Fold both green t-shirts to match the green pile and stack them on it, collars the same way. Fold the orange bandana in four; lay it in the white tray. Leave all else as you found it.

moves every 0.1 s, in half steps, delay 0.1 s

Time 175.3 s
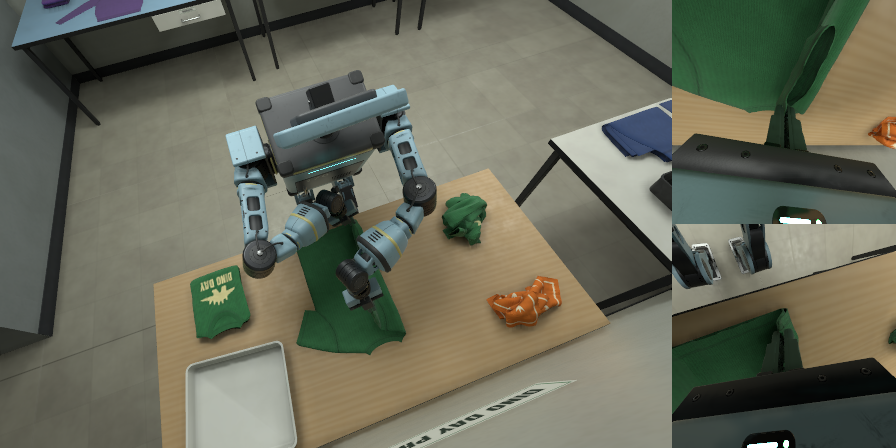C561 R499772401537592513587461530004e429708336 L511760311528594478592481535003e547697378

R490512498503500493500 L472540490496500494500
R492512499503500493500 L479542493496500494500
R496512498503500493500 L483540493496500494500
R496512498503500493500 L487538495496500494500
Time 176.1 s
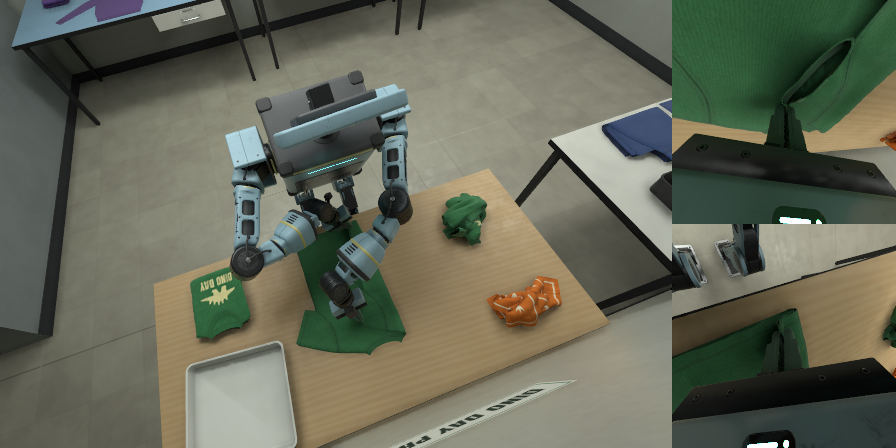C561 R497778400547587516582450529004e418715337 L503778308536590473590475537003e534708378

R500502500
hold
hold
hold
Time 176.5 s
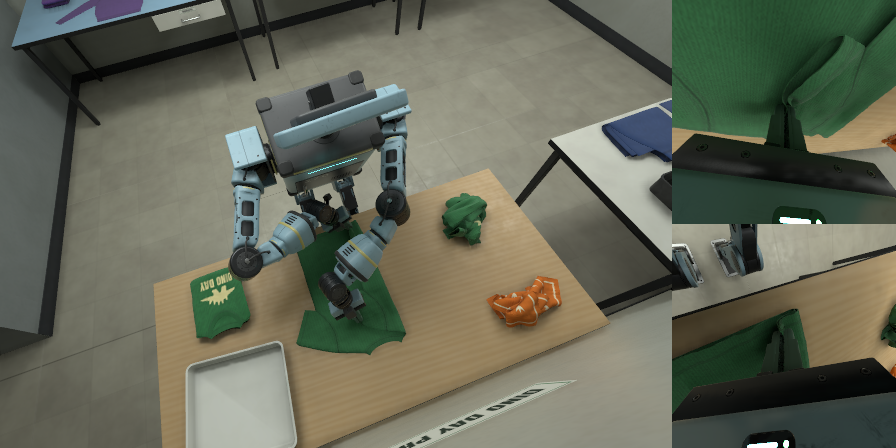C561 R497778400547587516582450529004e418716337 L503779308536589473590475537003e533709378

hold
hold
R500500500500500500510 L502498501501500498511
R500498500500500500524 L500498500501500498526
R500496500 L498498499
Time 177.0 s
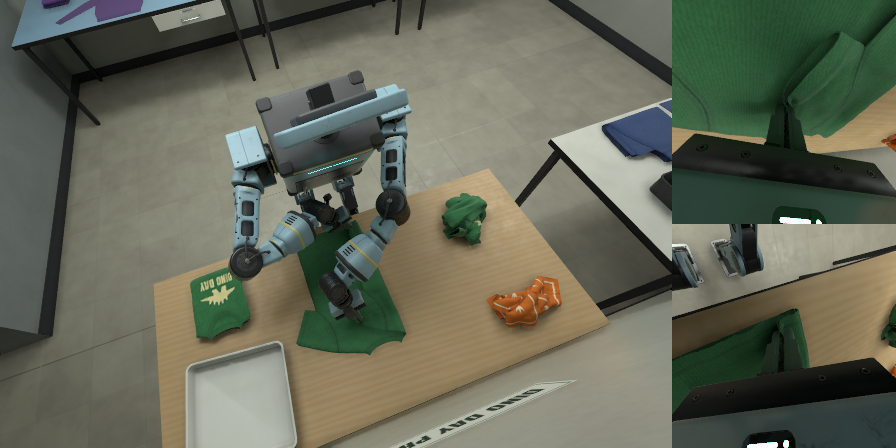C561 R497778400547587516582450529017e418715337 L503778308536589473589475537014e533708378

R498496499500500500518 L498498499500500500521
R496498498 L496496498499500502500e506508502
R493498497498500504500 L492496499500502504500e509510504
R485498494497500512500 L486498496497502512500
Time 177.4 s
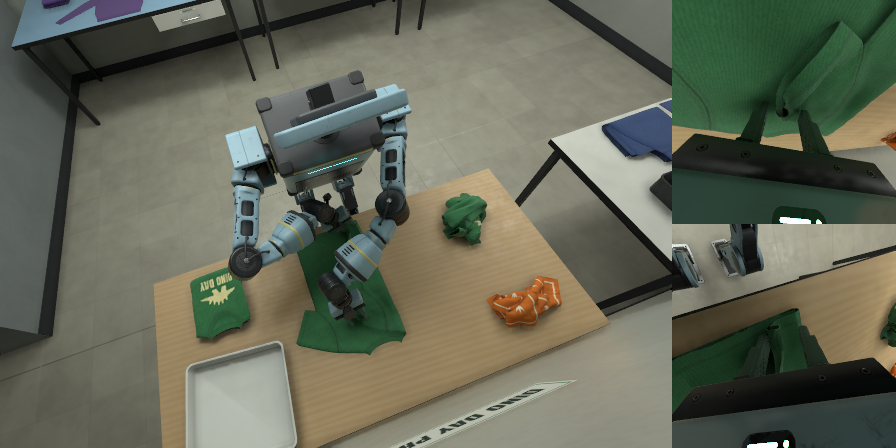C561 R496777400547587516582450529042e418714337 L502778308535590473590476537042e533710378

R479500493494500519500 L478498491493504517500
R473502491492500525500 L472500490493504521500
R470500490491500527500 L470498490493504523500
R471496486490500528500e538458498 L475494492493504521500
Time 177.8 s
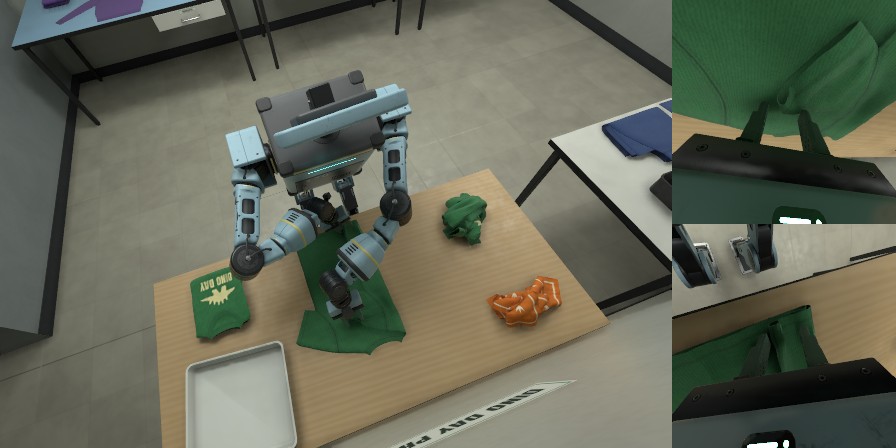C561 R491777398533594512588465531042e423708336 L497777306523592468593489535042e537710378

R475492483490500530500e543454501 L484486498495504517500
R483478469490500530500e536444502 L496466505496502509500
R489464454488500530500 L504450512
R490460446490500524500 L506448518502500501500
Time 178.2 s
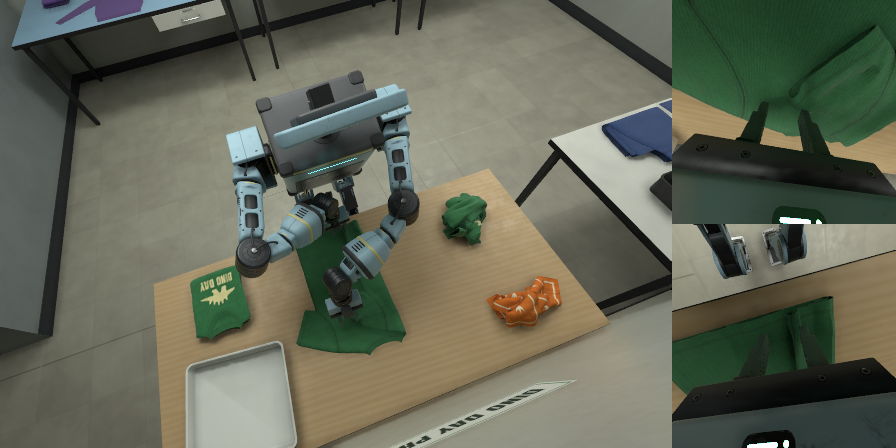C561 R486772391509600503594490533042e430696336 L495770306513593464594500533042e544707378

R488464445494500519500 L508456523506500502500
R486470444 L512464529509500504500
R484474444498500504500 L515468532513500505500
R478476443 L519472538516500504500
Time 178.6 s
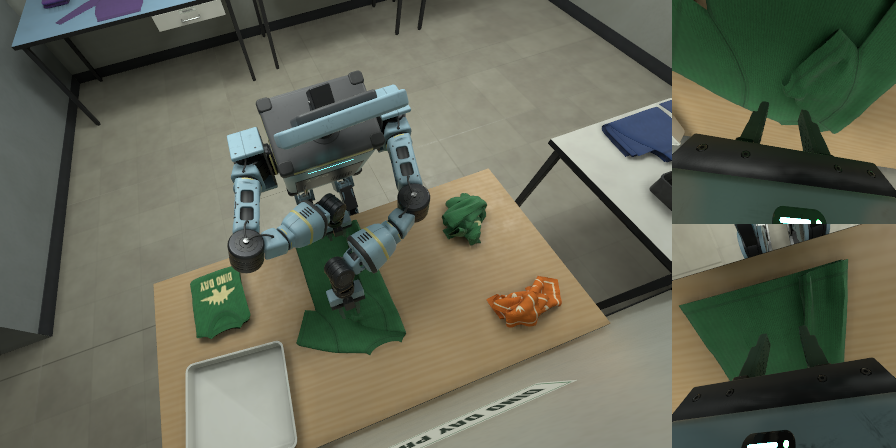C561 R484766380500600500594500533042e423689336 L497763312511594469594500533042e551702379

R474476442 L522474541514500504500
R471478440e431478504 L527474546514500504500
R467480443 L528476548513500505500
R466484445 L529480549511500505500
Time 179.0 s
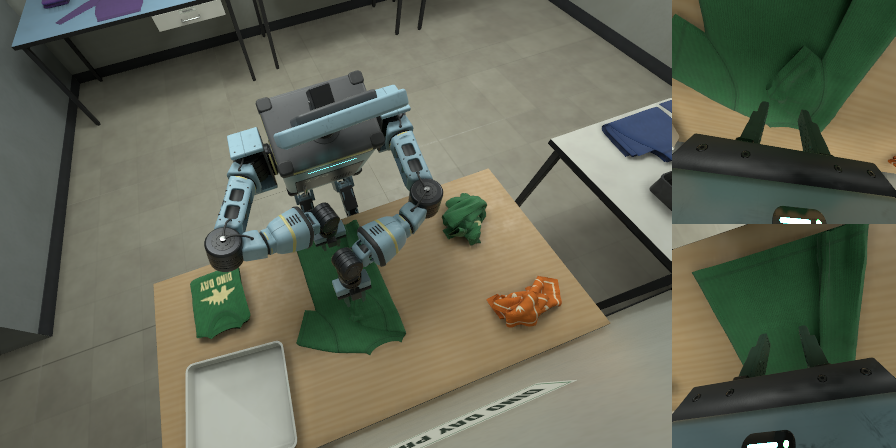C561 R478761367500600500594500533042e409684337 L502756321507597479594500533042e560698381

R465488444500500500500 L531486552512500503500
R464486446 L531484550512500503500
R463488448 L531488550512500503500
R462490450 L533490551512500503500
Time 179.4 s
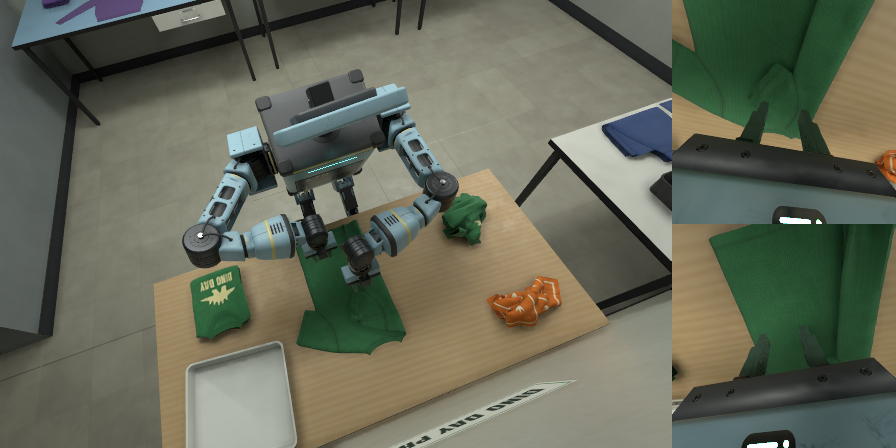C561 R469757354500600500594500533042e396684339 L509753334504599488595500533042e570697385

R462492452 L531490550509500504500
R465494455 L530492547507498503500
R466494458 L530494547508498501500
R465496459e463496515 L529496545510500502500e520500510
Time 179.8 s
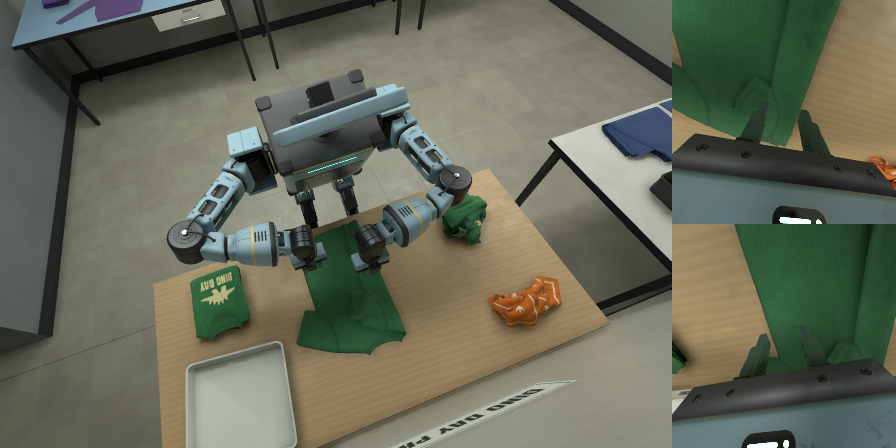C561 R462756345500600500594500533042e386685342 L515751343502600493594500533042e580696390

R466498462 L528498542507500503500e535506521
R468498463 L528498542507500503500
R469498465 L527498539507500503500
R481500477 L516500524
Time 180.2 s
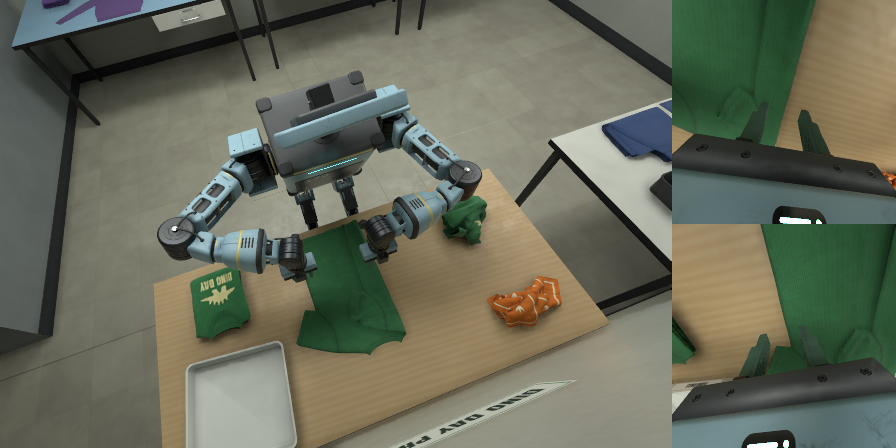C561 R454755337500600500594500533042e379686346 L521750352500600499594500533042e588697395

hold
R500500500 L500500500
hold
hold
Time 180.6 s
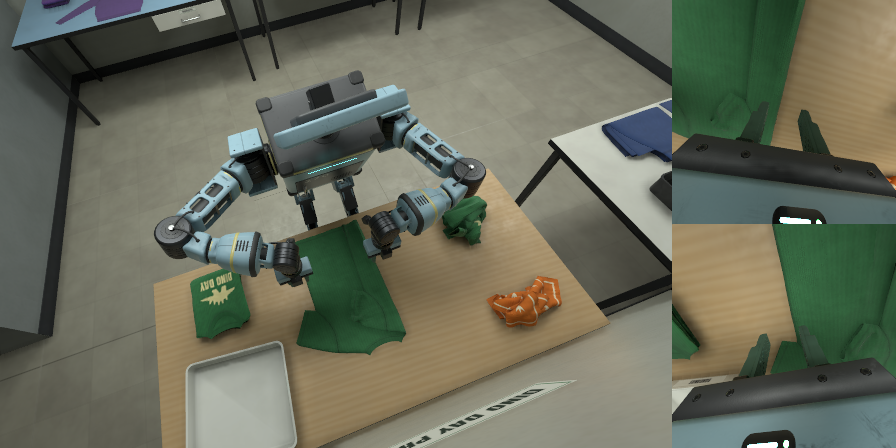C561 R453756335500600500594500533042e378686346 L523751354500600500594500533042e589698396

hold
B500497500
B501491500
B501483499
B501476499
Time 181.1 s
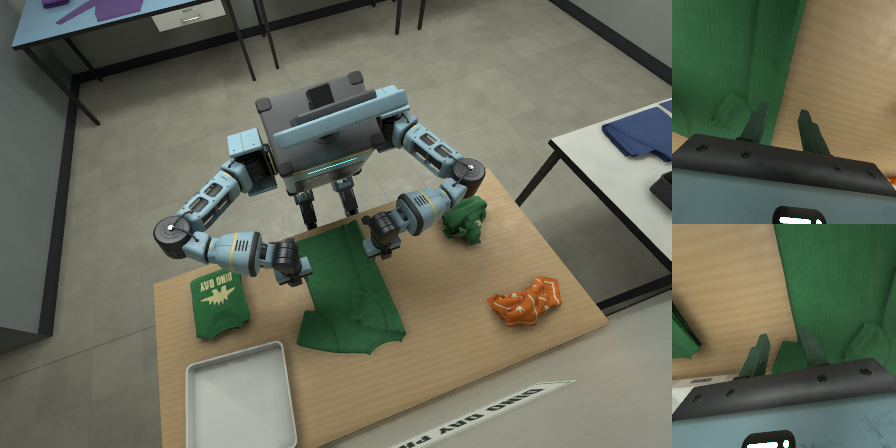C561 R451755334499600500594500533042e375686344 L521751353500600500594500533042e585697394

B502473499
B502474499
B501479499
B500486500
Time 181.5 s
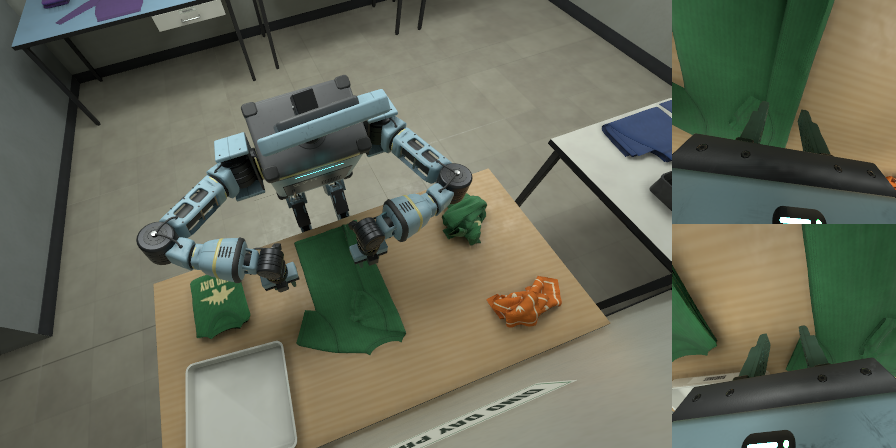C561 R439756330500600500595500533042e364686341 L509751348500600500595500533042e575697389

hold
hold
hold
hold
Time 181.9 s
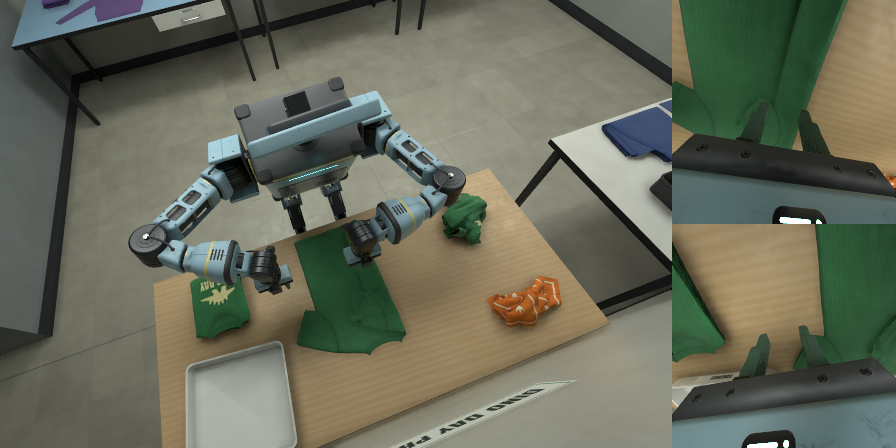C561 R438755329500600500595500533042e363686340 L508751348500600500594500533042e574697389

hold
hold
hold
R506502492 L489502511
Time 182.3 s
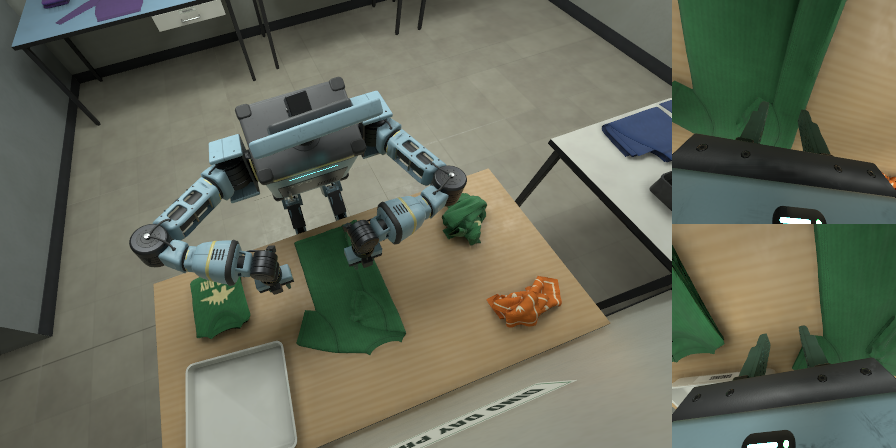C561 R437756329500600500595500533042e363686340 L508751348500600500594500533042e574697389

R508504480 L476504522
R511506474501500498500 L466506529501500498500
R512508470 L463508532
R515510465 L457510536
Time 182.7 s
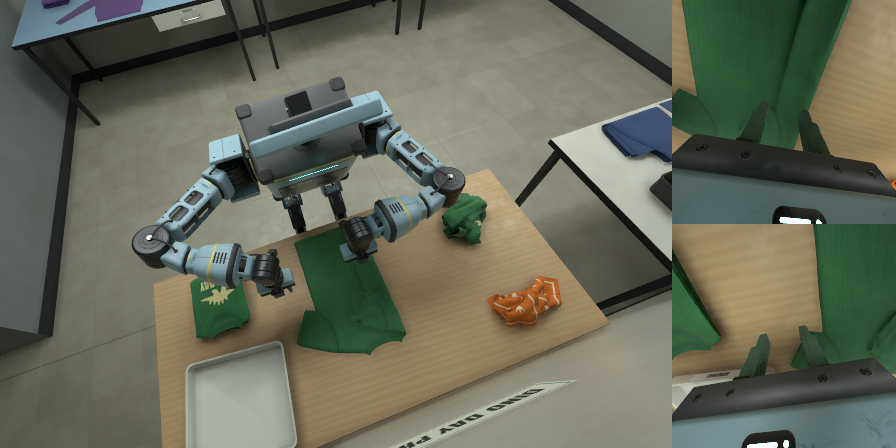C561 R439757325500600501595499533042e366687339 L502751353501600500594499533042e571698387

R518512462499500497500 L448512541501500498500
R518514456 L438516546
R518516451501500498500 L430520549501500498500
R520520447502500496500e530510486 L424524548501500498500
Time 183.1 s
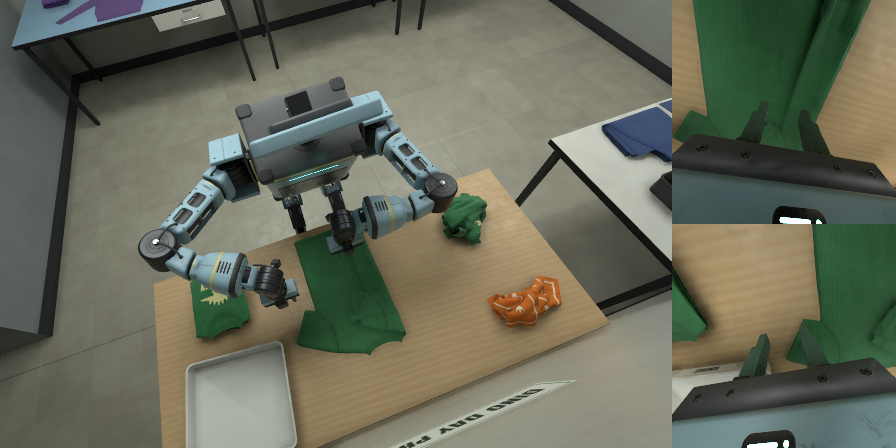C561 R443759316501600501595498533042e371689336 L490755362502600501594498533042e562700382

R520522446e529508488 L419526549501500498500e429510466
R519522449499500497500e529514488 L416526545501500498500
R518520451499498497500e531512489 L416528541
R515524454 L420532536
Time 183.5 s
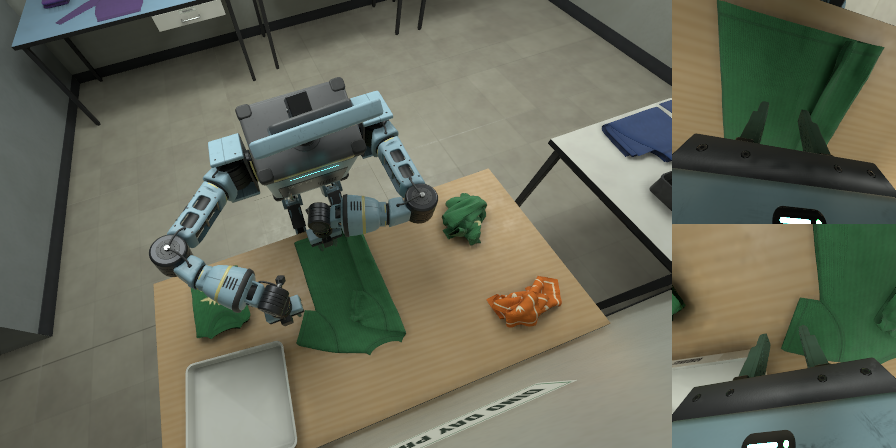C561 R447764305503600502594496533042e378692333 L472760373504600501594496533042e545703375

R511524457 L424532531
R511524463 L431532526
R509520469 L438530520
R506518474 L446526515
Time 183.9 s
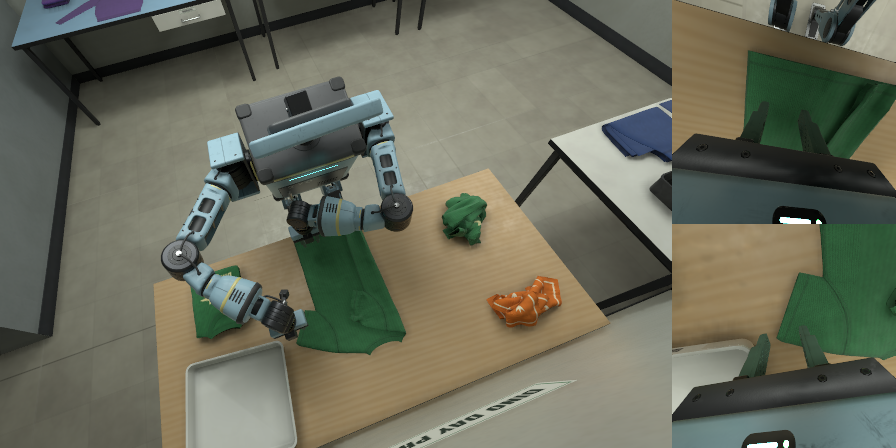C561 R450770295504600502594496533042e384695331 L454768379504600501594496533042e529708372

R507516479 L454522511
R505512483 L462520508
R504512486 L469516507
L481510503
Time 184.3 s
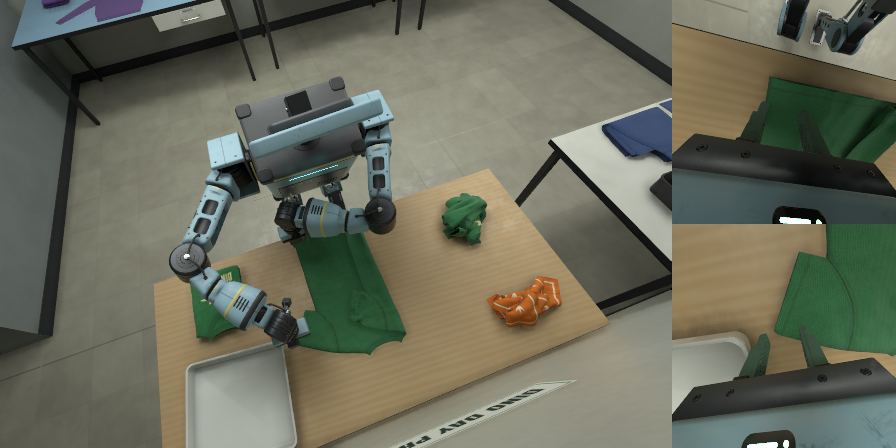C561 R451773291504600502594496533042e387697331 L446772381504600501594496533042e520711372

L493504501
hold
hold
R499506497 L500506500
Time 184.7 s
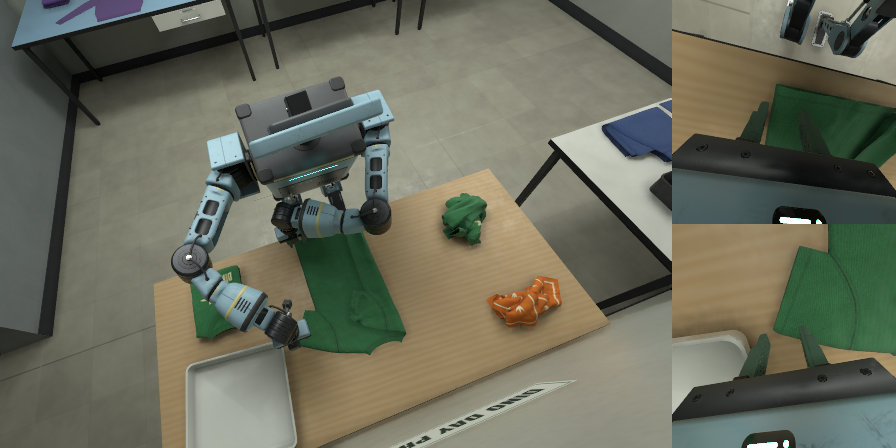C561 R451773291504600502594496533042e387697331 L445773382504600501594496533042e520711372

R499514497 L498512499
R501522498 L497522501
R501528498 L497528501
R501532498 L497532501
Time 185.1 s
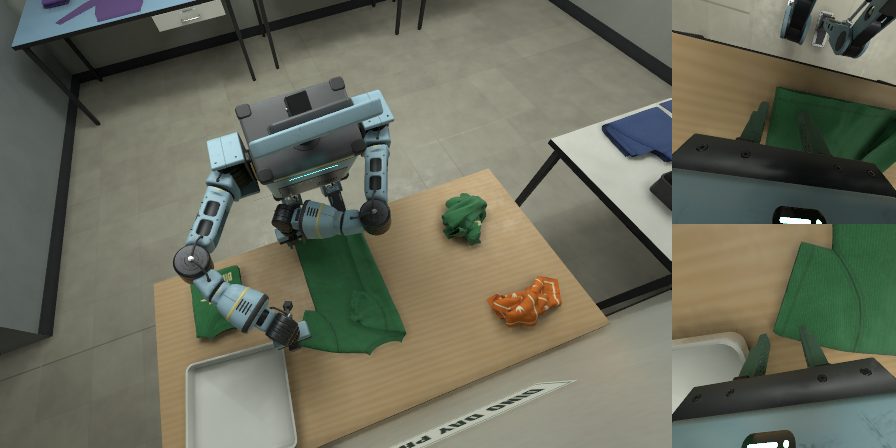C561 R451777290504600502594496533042e388700330 L444778382504600501594496533042e519714373

R501532498 L497530501
R500524500 L499524502
R499516502 L500516500
R500508500 L501508498
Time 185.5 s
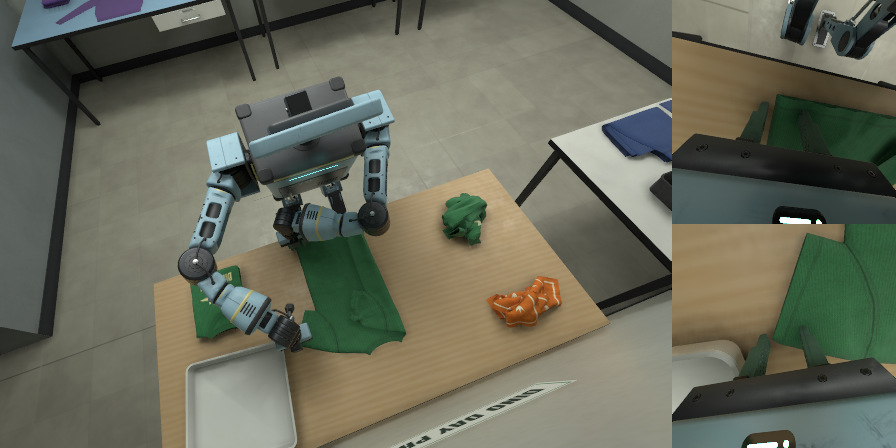C561 R451783290504600502594496533042e389703330 L444782382504600501594496533042e518716373

hold
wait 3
R502502501501502498492 L504506500501500498492
R506504502501502498484 L506504500501500498484
R507504503500500500500 L510504502
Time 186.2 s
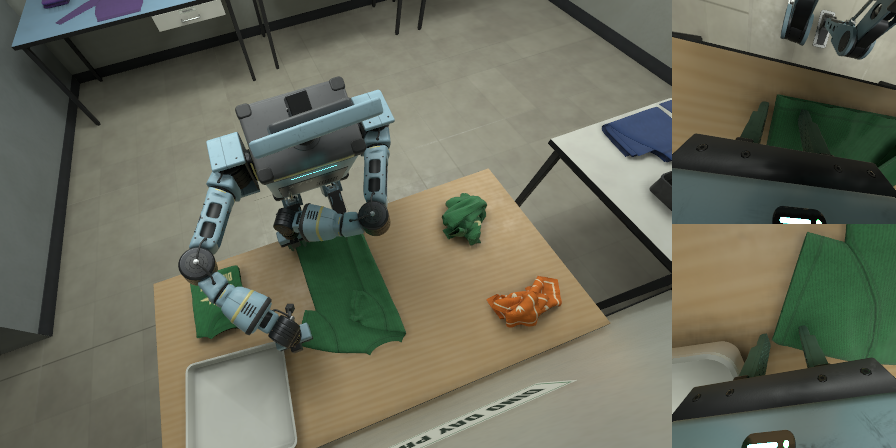C561 R451783290505600502594495532026e389703330 L445782382504600502594495533027e519716373

R509504504499498502490 L510504502500500500490
R510504502500500500490 L512504503
R507504503500500500496 L509506504499500502494
R507504503 L508506501
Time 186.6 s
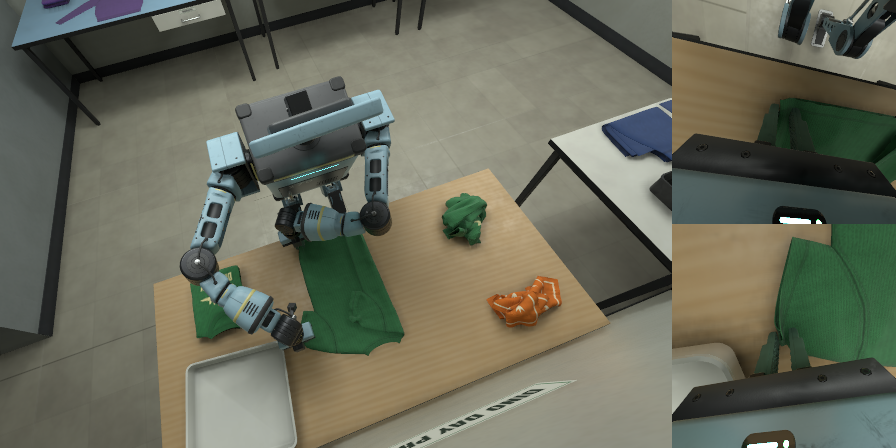C561 R453783291504600501594495533012e390703330 L446782383504600501594496532011e521716373

R507504503500500500494 L508506501500498500494
R509504504500500500494 L512506503501500498495
R509506504 L514506504
R507506503
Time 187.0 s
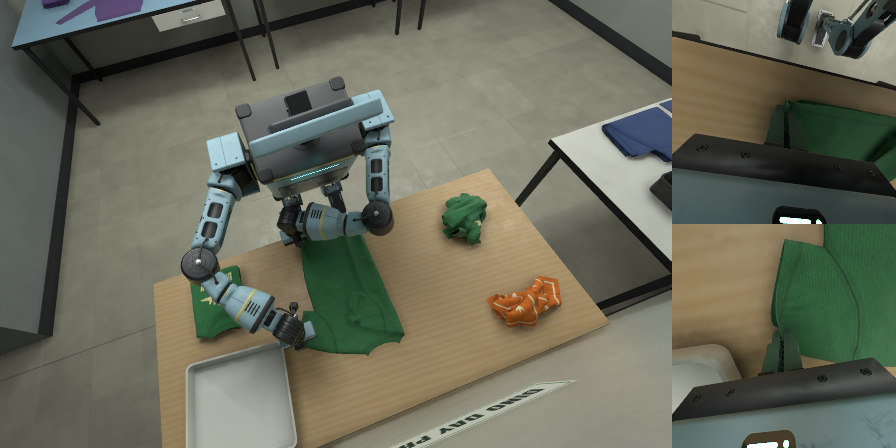C561 R455783292505600501594495533003e391703330 L448782383504600501595496532004e522716373

hold
hold
R502506501
hold
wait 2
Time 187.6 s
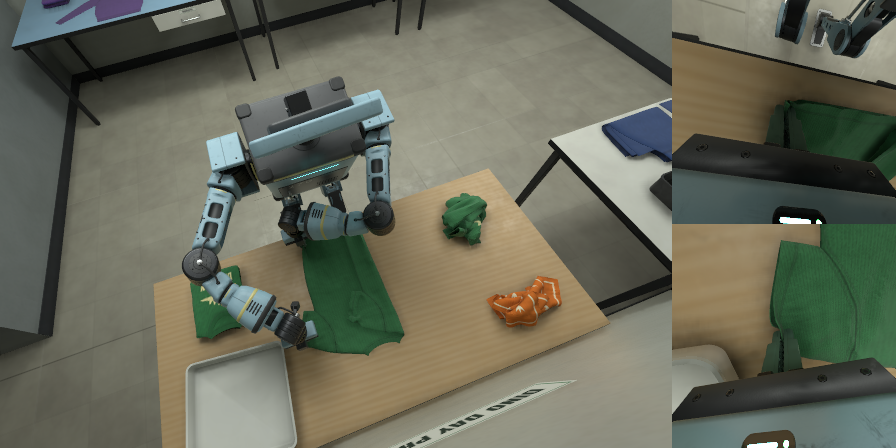C561 R456783292504600501594495533003e392703330 L448782383504600501595496532004e522716373

hold
R502488501499500502500 L504498500499498502500
R504472502497500503500e501476498 L506492500498500504500
R508462501495502502500 L504486500498500506500
R509460504496502500500 L502484501498500506500
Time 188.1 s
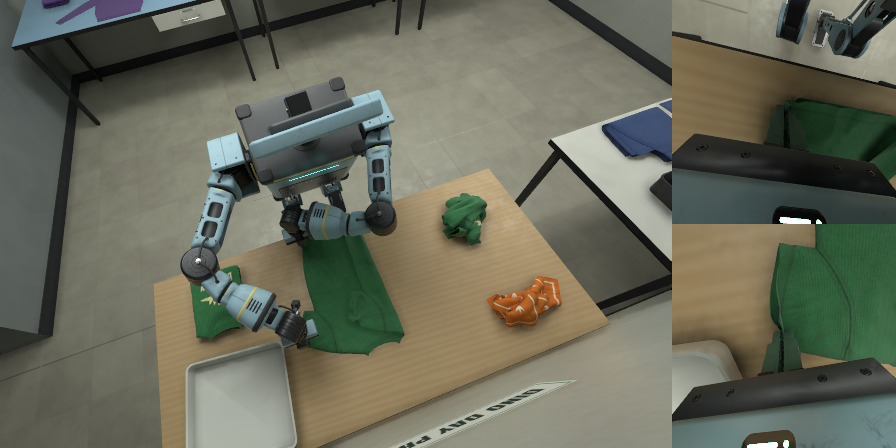C561 R457777292503600498595498532003e392699330 L449780383501600500594499533004e525715373

R511458505496500500500 L504482502498500506500
R513458505495500502500 L506484500498500506500
R519456506494500504500 L508484501500500506500
R523454507494500504500 L507482503499500508500
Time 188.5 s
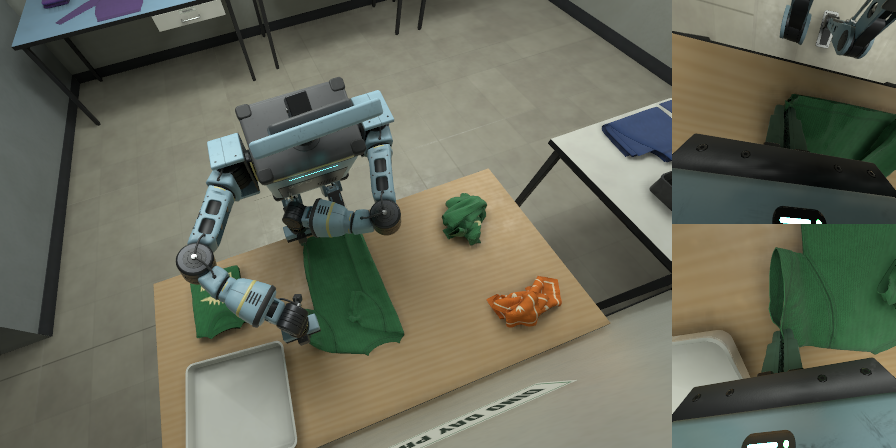C561 R460767293501600494595501532003e392694330 L451777384496600499594504533004e528714373

R530452510492500503500 L509480504497500507500
R536452513492500503500 L511482505497500507500
R543454516492500503500 L516484504496500509500
R551458517492500503500 L519484506496500509500
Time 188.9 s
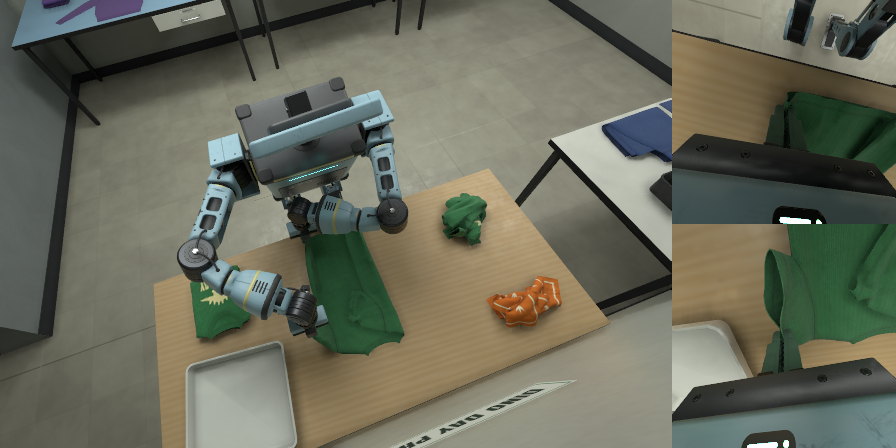C561 R467758296499599489595504532003e398688330 L453773385491599496594510532004e534713373

R559464520492500503500e549472503 L521486507498500510500
R563468522490500502500e557474504 L521488507497500512500
R568476524490500504500e562482506 L523490507495500511500
R572482525490500504500e568488509 L524492510496500509500
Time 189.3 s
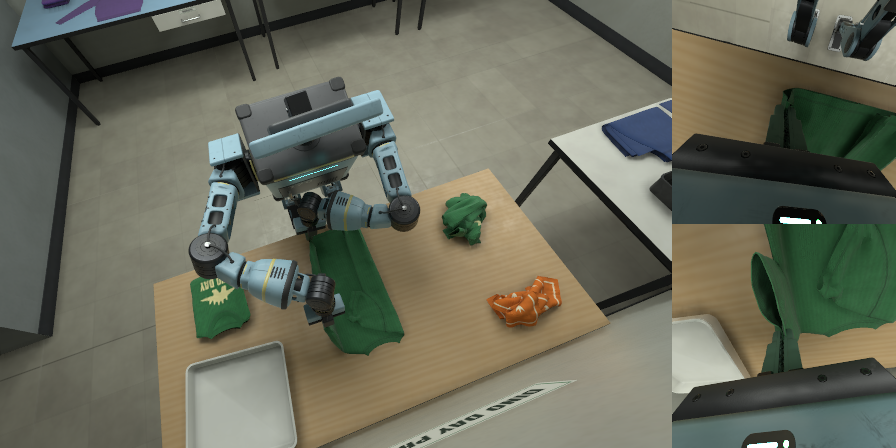C561 R481751300497598481594509532003e410683331 L458770386482598494593519532004e544712375

R574494526490500502500e572492510 L526496511498500510500
R574500524490500502500 L525498508497500512500
R572508525490500502500 L525502508497500512500
R568514524490500502500 L525504508496500509500
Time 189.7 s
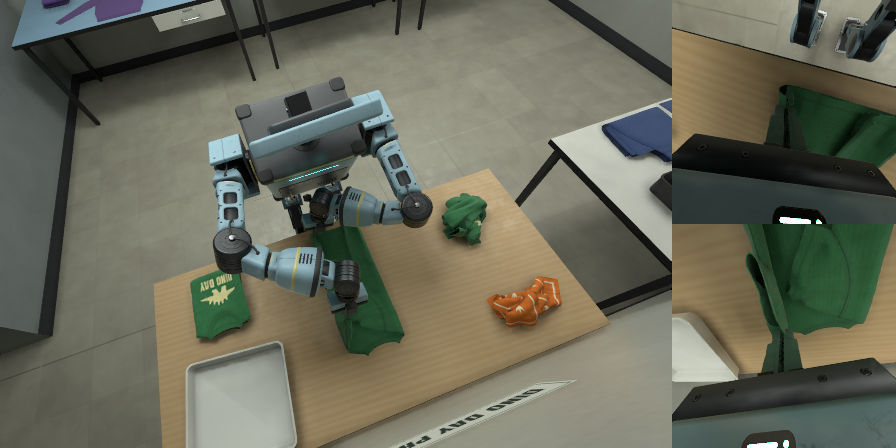C561 R499751307494596473594514531003e426682334 L464770388473596491591528531004e554714379

R563524522490500502500 L520506508496500509500
R559532520492500503500 L518510508496500509500
R553538518492500503500 L519512506498500510500
R545538517490500502500 L517512505498500510500
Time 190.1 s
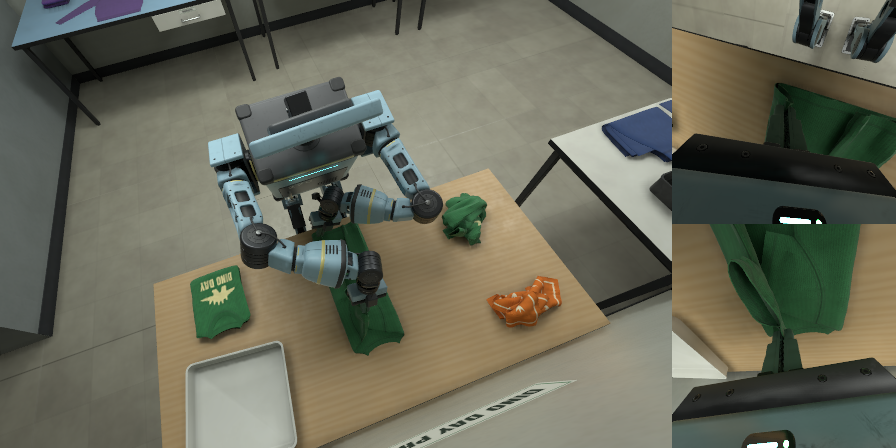C561 R510757310492594468594518529003e441687339 L468772390467594489589534531004e562717384

R538540513490500502500 L513512505496500509500
R532542511492500503500 L509514504497500507500
R525542508493500501500 L507514503497500507500
R519542506493500501500 L507514503497500507500
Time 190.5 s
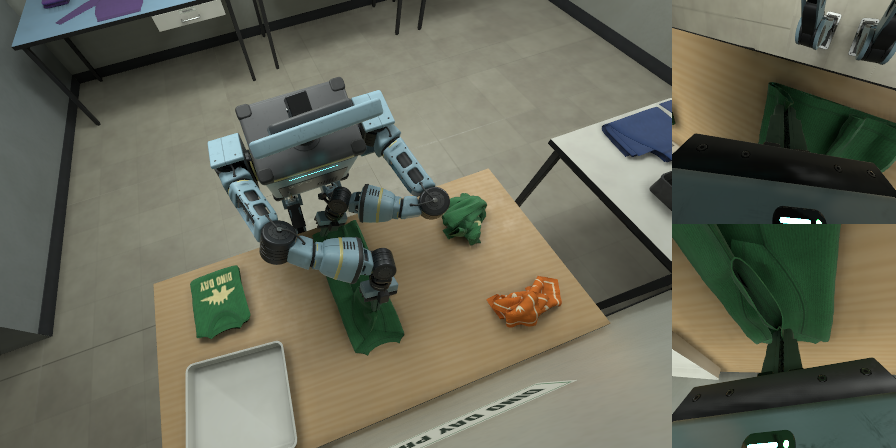C561 R517766313490592462594522528003e450693344 L470774390462591487586541530004e568720389

R514540504493500501500 L504512502497500507500
R511538505495500502500 L504512502498500506500
R506536502495500502500 L502512501500500506500
R504536502495500502500 L502512501500500506500
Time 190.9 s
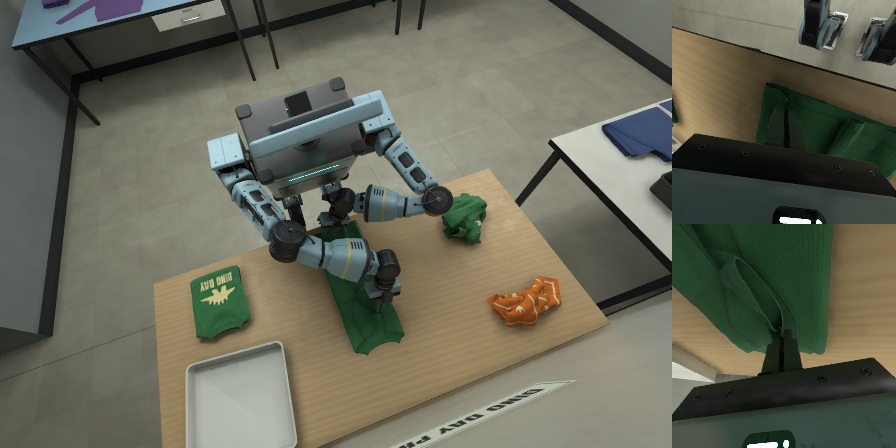C561 R520775314488590458593524527003e454699347 L471777391457589485584545529004e572723393

R502522501
L500502500
hold
hold
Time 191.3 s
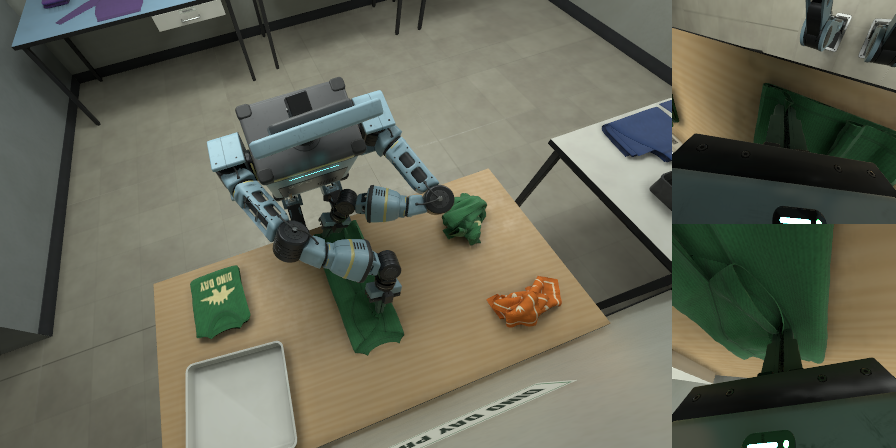C561 R520777314488589457593525527003e455701348 L471778391456588485583547529004e573724394

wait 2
R500500500500500500511 L500498500500500500511
R500498500500500500526 L500498500500500500526
R500496500 L500498500
R502496501500500500518 L502496501500500500517
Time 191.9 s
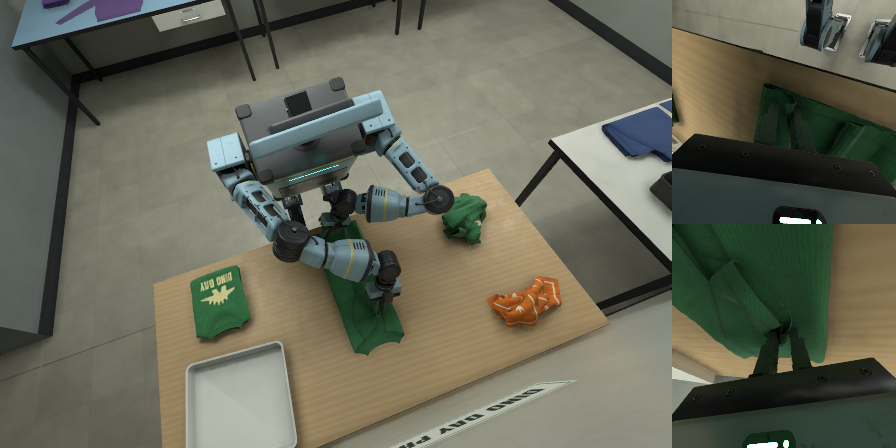C561 R520777314488589457593525527029e455701348 L471778391456588485583547529030e573724394

R506496500501500498500 L506496500499500497500
R510498502502498494500 L510498502500500494500
R519498506504496486500 L517498507505500487500
R528498510507496479500 L522500509508500482500
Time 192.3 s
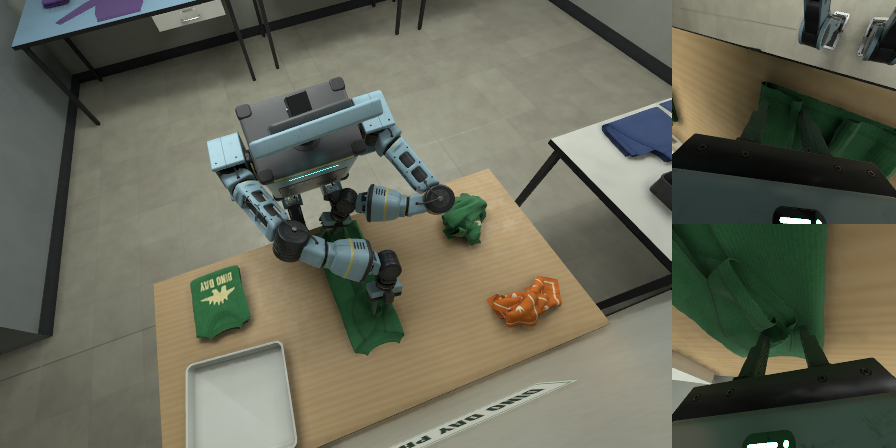C561 R522776314491590458593522528042e455700347 L473777391459590485585544529042e572722393

R534496512508496475500 L528500510508500475500
R531494513511496474500 L535498510509500473500e482462475
R518482509508496482500 L535490499510500472500
R502468505503496488500 L535478489510500470500
